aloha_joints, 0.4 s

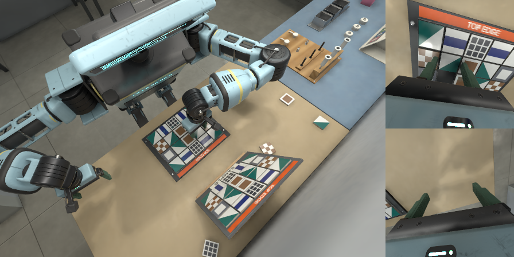R joints 132 86 -82 135 -78 101 -130, 348 -372 90, 0 0 -100, -1 -100 0, 105. L joints 128 26 -90 127 94 -89 108, 365 66 36, 1 0 -100, 12 -99 0, 56. Torso joints 307. Base. Camera 664 -106 774, -39 19 -90, 56 83 -7
[2.241, 0.460, -1.574, 2.218, 1.643, -1.558, 1.877, 0.51, 2.304, 1.504, -1.436, 2.354, -1.365, 1.763, -2.263, 0.95, 0.307, 0.000, 0.000, 0.000]

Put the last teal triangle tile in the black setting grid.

[2.255, 0.621, -1.541, 2.202, 1.679, -1.598, 1.703, 0.56, 2.305, 1.503, -1.435, 2.355, -1.364, 1.763, -2.261, 0.95, 0.307, 0.000, 0.000, 0.000]
